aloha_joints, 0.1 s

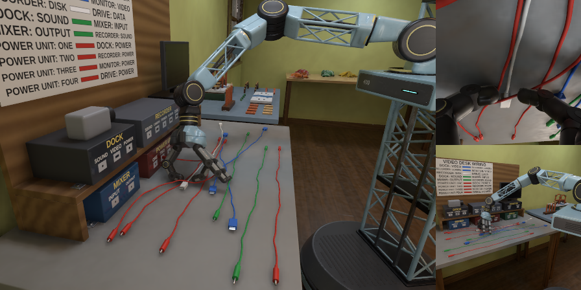R joints 30 80 53 80 -45 41 -138, 840 117 8, 4 40 -91, -95 29 9, 25, tips 0 -25 158, 30 125 157, 0 23 160, -30 123 159. Torso joints 583. Camera 847 884 421, -12 -93 -35, -99 12 2
[0.524, 1.390, 0.918, 1.399, -0.785, 0.720, -2.414, 0.16, 0.000, -0.025, 0.158, 0.030, 0.125, 0.157, 0.000, 0.023, 0.160, -0.030, 0.123, 0.159, 0.583]

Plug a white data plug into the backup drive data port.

[0.527, 1.382, 0.919, 1.405, -0.778, 0.721, -2.402, 0.17, 0.000, -0.025, 0.158, 0.030, 0.125, 0.157, 0.000, 0.024, 0.161, -0.030, 0.125, 0.157, 0.583]
